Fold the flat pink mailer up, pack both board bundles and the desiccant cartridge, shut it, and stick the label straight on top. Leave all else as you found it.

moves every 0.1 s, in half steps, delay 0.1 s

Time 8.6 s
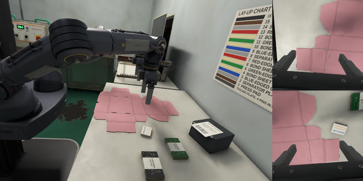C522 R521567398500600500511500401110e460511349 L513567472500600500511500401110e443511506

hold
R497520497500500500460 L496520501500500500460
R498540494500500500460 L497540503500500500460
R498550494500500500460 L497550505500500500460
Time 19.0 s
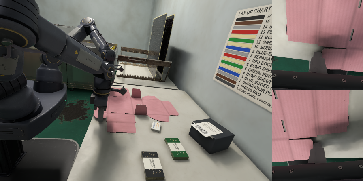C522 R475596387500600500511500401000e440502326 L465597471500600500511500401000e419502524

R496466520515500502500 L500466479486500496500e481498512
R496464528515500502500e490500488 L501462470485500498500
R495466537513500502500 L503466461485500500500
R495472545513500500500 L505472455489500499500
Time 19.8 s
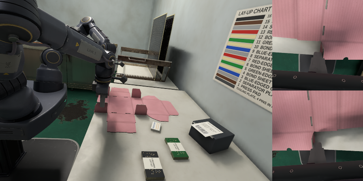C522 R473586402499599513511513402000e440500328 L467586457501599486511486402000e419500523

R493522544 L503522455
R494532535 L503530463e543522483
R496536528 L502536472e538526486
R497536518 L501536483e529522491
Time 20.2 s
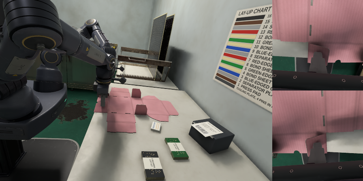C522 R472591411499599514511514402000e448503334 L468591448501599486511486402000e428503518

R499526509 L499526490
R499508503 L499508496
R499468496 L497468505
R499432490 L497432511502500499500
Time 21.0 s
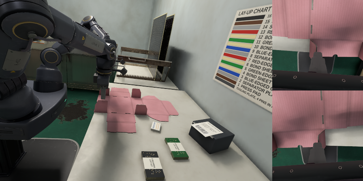C522 R472579408500599511511511401000e443498334 L468579449502599489507489401000e424499517

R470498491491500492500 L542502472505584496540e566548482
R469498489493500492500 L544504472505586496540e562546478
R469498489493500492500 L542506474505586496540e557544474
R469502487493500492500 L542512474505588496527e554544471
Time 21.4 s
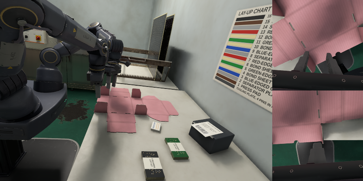C522 R466578406506600505511504401000e437493334 L477579444498600494449494414051e435507514

R475510487494500494500 L540524479505586494500e547546475
R484516488496500495500 L539536484505584494500e543548476
R491516490 L540544488505582494500e539548477
R495514491 L537542491505574494500e533544479
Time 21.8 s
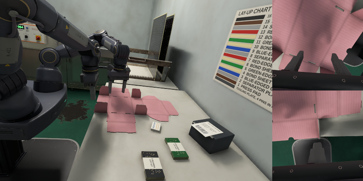C522 R461580403510599501512500401000e433490335 L486585440498600498408498462070e445517508

R499508496 L522526495503546497500
L506508498502516499500
hold
hold
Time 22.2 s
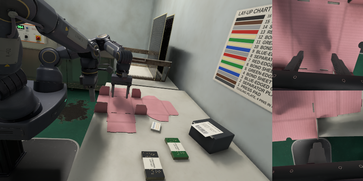C522 R461582403510599501512500401000e434491334 L490590439500600500401500489070e450523505

R503504497 L498520501
R509508495 L498540501
R510510497 L498544501
R508506498 L498534501499500498500
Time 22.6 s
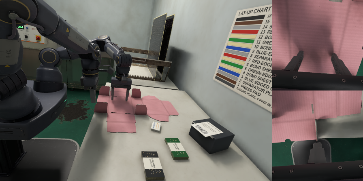C522 R463583402510599501512500401000e434491334 L490595439500600501401500489070e451524505

R506506498 L496520501
R506506500
R507504502
R509500501
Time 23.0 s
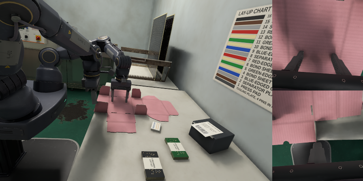C522 R464585402510599501512500401000e436492334 L490597439500600500401500489070e451525505

R513494502
R518490503
R526488504 L496516501500500500500
R536486508
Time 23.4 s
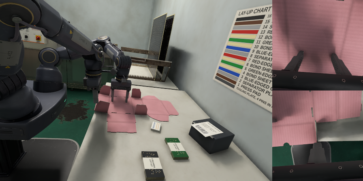C522 R466583402509600501512500401000e436493334 L490597439500600500401500489070e451526505

R542486508
R544492507
R544498507
R544502505
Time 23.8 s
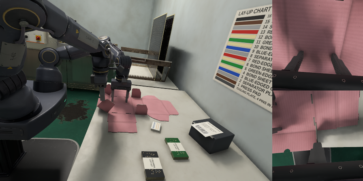C522 R474579404510600501512500401000e439494335 L491597439500600500401500488070e451526505

R542508506e529522506
R540510506e531524507
R540512506e530524509
R540516506
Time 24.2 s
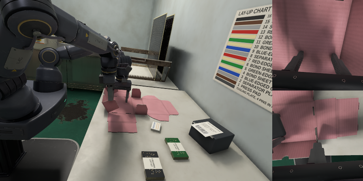C522 R483579405510599501512500401000e444497337 L491597439500600500401500488070e451526505

R539520505
R540518506
R557496507
R579470511
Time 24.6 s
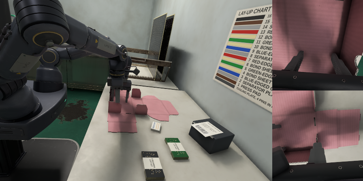C522 R492581407510600501512500401000e449501339 L491597439500600500401500488070e451526505

R595470510498500501500e542534533
R603484508499500503500e550546541
R607496507e551550549
R604500505501500502500e547550557
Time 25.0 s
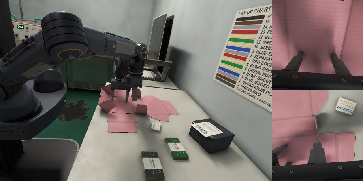C522 R513577409508600501512500401000e458508346 L491597439500600500401500488070e451525505

R590520506e543552556
R564538505e535548544
R534530502
R512510498499500498500
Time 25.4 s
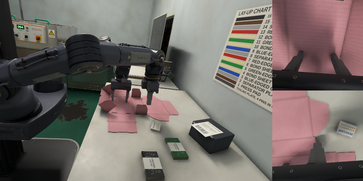C522 R530582410507600501511500401000e466519357 L491597439500600500401500488070e451525505

R500498500
hold
hold
hold
R497504503
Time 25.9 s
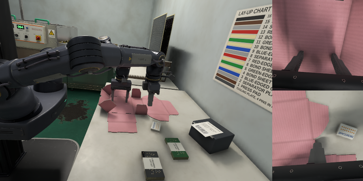C522 R530582410507600501512500401000e467520358 L491597439500600500401500488070e451525505

R495508504500498500500
R492510502
R492508500
R492504500
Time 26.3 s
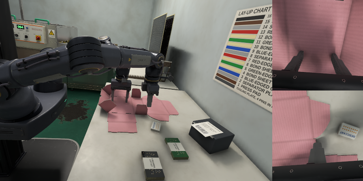C522 R529584410507600501513500401000e467520358 L491597439500600500401500488070e451525505

R491500499
R485496498
R479492498
R470490499500500500500
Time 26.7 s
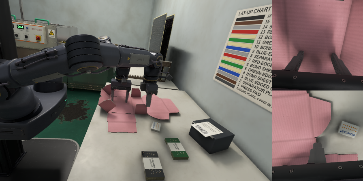C522 R528583410508600501512500401000e466519356 L490597439500600500401500489070e451525505

R464488499501498496500
R458490499500498494500
R453492498501500491500
R453498496501500489500
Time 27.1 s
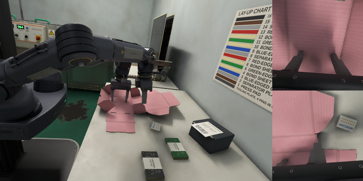C522 R522579410514599501513500401000e462514352 L490597439500600500401500490070e451525505

R453504496502500487500e472476465
R453512496502500485500
R455518495503500482500
R455524497504500478500
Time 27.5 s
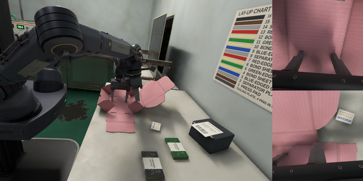C522 R513577409527596503513500401000e455506345 L490597439500600500401500490070e451526505

R459530496502500474500
R461538495504500472500
R467540494504500472500
R477536494504500480500
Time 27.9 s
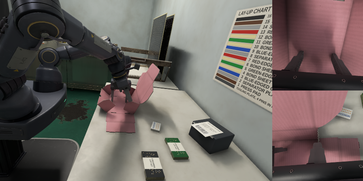C522 R504579409547588506513499401000e447498341 L490597439500600500401500490070e451526505

R494528495503500491500
R503518497
hold
hold
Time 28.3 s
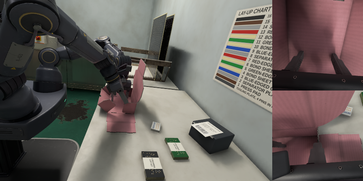C522 R501582408553585507513500401000e443495341 L490597439500600500401500489070e451526505

L495470506500500500460e494488506
Re512512498 L492424509500500500460e481466508
L490394514499500498460e471448509
L477396522e464446518
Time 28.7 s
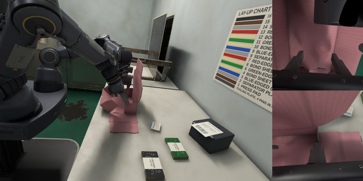C522 R503583408552585507513500401000e445496341 L490587440500600500401500489070e449523506

L458422547e452454540
L439460565500500500463e439466561
R498500501 L435494568e440480563
L444512557e449490551
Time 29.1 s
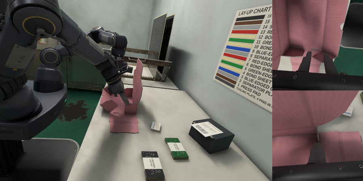C522 R503583408553585507513500401000e445496340 L480573451501600500401501489030e438513515

L468520533
L488520510
L498518501
L502514499
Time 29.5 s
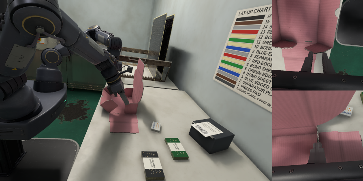C522 R502583408553585507513500401000e445496340 L474577457501600500401501489022e431511522

L515508500
L530504501
L538504501
L540510500
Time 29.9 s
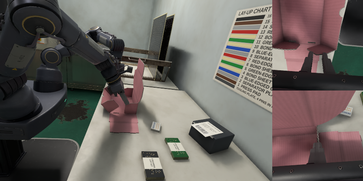C522 R502583408553585507513500401000e445496340 L479579457500600500401500489022e433513521

L538514501
L536518501e526524488
L534524500e526528490
L529528499502500499497
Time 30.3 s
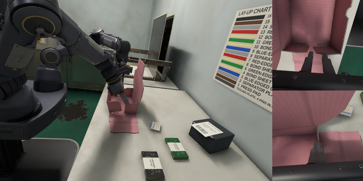C522 R502583408553585507513500401000e445496340 L487580457500600499401500489022e438516519

L516526499
L502524499
hold
hold
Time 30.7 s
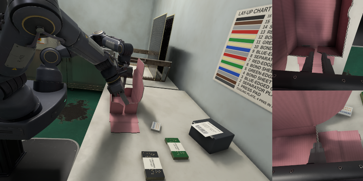C522 R502583408553585507513500401000e445496341 L490583457499600500401499489019e441519517

hold
R500490500 L502514499501494497503
R498480494499500503500 L502512499501490497500
R499476465498500513500 L502512499
R501478430496500526500
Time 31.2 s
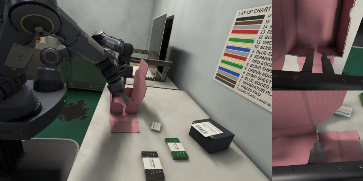C522 R502581408552585507513500401000e444495340 L490582457499600500401499486021e441518517

R499486410496498533500e471508448 L500514500499498498500
R499496408496498535500e483520451
R499504404495498537500e493524458
R499512408494498535500e504528467
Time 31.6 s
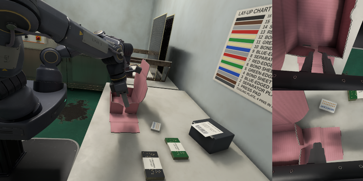C522 R503578391532595504514500401000e438496330 L490583457500600500401500485022e440519517

R500532418495498531500
R501552429496498528500
R502558441494500523500
R503548455497500516500
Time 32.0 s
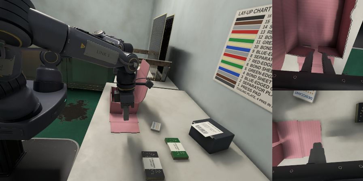C522 R503585373508600502515501401000e440503324 L490582457500600500401500485022e440518517

R501528475497500509500
hold
hold
R498498501500500500500
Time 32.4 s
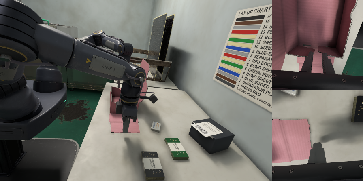C522 R503592366500600500515500401000e443508323 L490582457500600500401500485022e440518517

hold
R500502500
R498514501
R499528503
R499528504
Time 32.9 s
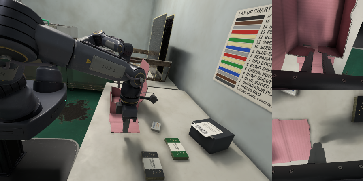C522 R503593366500600500515500401000e444508323 L490582457500600500401500485022e440518517

R499520504
R497508505
R498504507
R497500509
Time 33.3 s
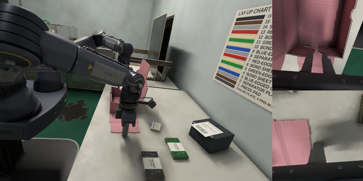C522 R503598367500600500515500401000e445510323 L490582457500600500401500485022e440518517

R497498511e504506499
R499490509
R499482504
R498470507
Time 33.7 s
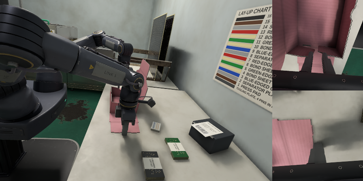C522 R503597369500600500515500401000e446510323 L490583457500600500401500485022e440518517

R497464509
R496458514
R496456520
R497458524
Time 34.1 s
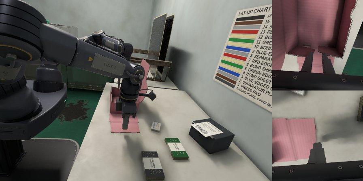C522 R502590371500600500515500401000e444507325 L490582457500600500401500485022e440518517

R496466522
R500480492
R505496461502500499500e487506479
R507528454509500501500
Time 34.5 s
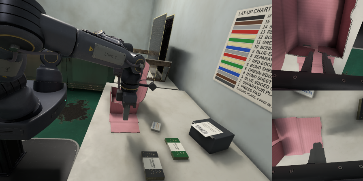C522 R502583374500600500515500401000e443504327 L490582457500600500401500485022e440518517

R504554465513500502500
R501542483511500501500
R499514496
hold
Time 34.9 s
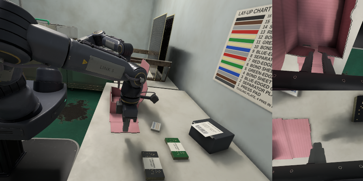C522 R503591366499600507515507401000e442509320 L490583457500600500401500485022e440518517

hold
hold
hold
R499518503491500499500
R500534506485500498500
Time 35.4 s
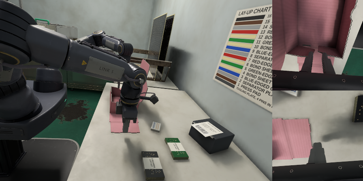C522 R503591366499600507515507401000e442509320 L490582457500600500401500485022e440518517

R499534509
R497522505496500499500
R497510505
R498502507
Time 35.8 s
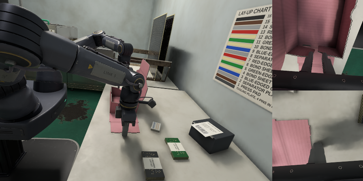C522 R503598368500600500515500401000e445510323 L490582457500600500401500485022e440518517

R499500509
R497498511
R497494509
R497486505
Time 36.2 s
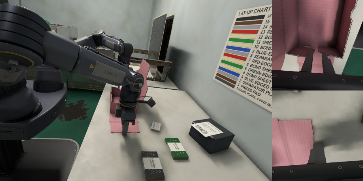C522 R503598369500600500515500401000e446510324 L490583457500600500401500485022e440518517

R497474509e495496497
R498462513
R498454520
R496450526
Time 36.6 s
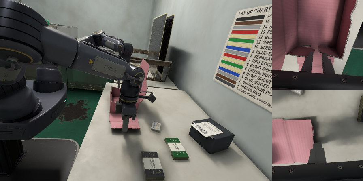C522 R503592370500600499515499401000e445509324 L490582456500600500401500485022e440518517

R493456531
R494464529
R499478498
R506494465504500499500
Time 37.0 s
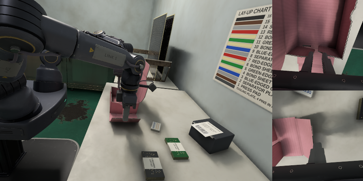C522 R502583375500600499515499401000e444504327 L490582456500600500401500485022e440518517

R507526454509500501500
R504552465513500502500e499536463
R501542483511500501500
R500516494
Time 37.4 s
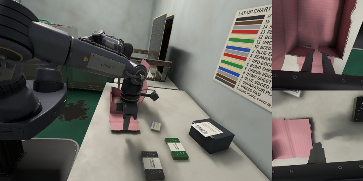C522 R503590367499600506515506401000e442508322 L490583456500600500401500485022e440518517

hold
hold
R497518503496500499500
R497536505493500498500
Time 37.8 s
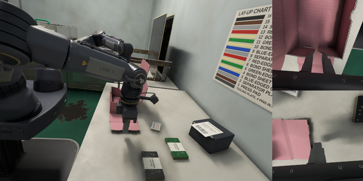C522 R503591366499600507515507401000e442509320 L490583456501600500401500485022e440518517

R499532509
R497518509
R495506512
R496500514503500501500
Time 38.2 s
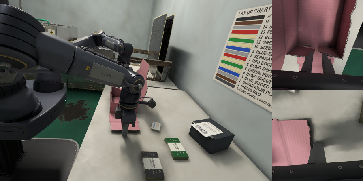C522 R503597368500600504515504401000e444511321 L490583456500600500401500485022e440518517

R498490513516500503500
R497482511531500505500
R497472516537500505500
R495466518535500506520e483526465
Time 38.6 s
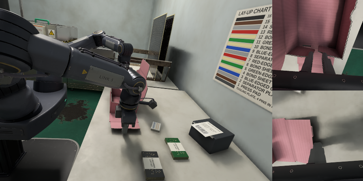C522 R502595370497598519515519403000e443512319 L490583456500600500401500485022e440518517

R497460518535500506500e484528467
R497458516535500506540e484526469
R498456520530500503500e487518477
R497454524521500502540e493506490
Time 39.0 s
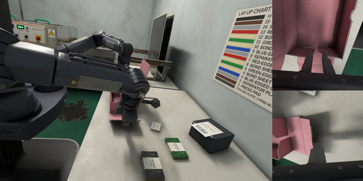C522 R502587374493590543514544411003e439517312 L490582456500600500401500485022e440518517

R495456531511500501540e499494503
R493462538503500501535
R491466551
R490470562
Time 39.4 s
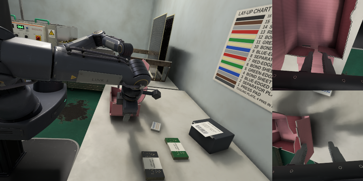C522 R501578380492587549513550414059e438517312 L490582456500600500401500485022e440518517

R489478566
R489488564502500499500
R489502560504500501500e521508514
R490516555507500502500
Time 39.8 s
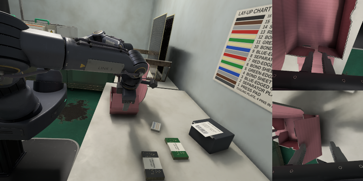C522 R499574394493586550513551415060e441513317 L490583456500600500401500485022e440518517

R491526547509500501500
R493528538508500500493
R494522533502500499500
R494518533491498499486
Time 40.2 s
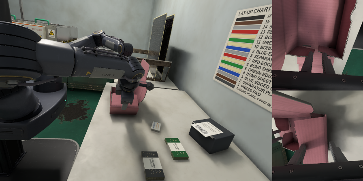C522 R497579403492583555512556418060e446517318 L490583456500600500401500485022e440518517

R493514531480498498500
R494514529472500496500
R496514520467500496500
R496514514467500494500
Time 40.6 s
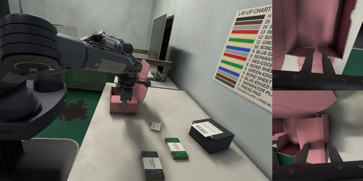C522 R496582409494591541514542410046e450513326 L490582456501600500401501485022e440518517

R497516509478500496500
hold
R496518508496500501500
hold
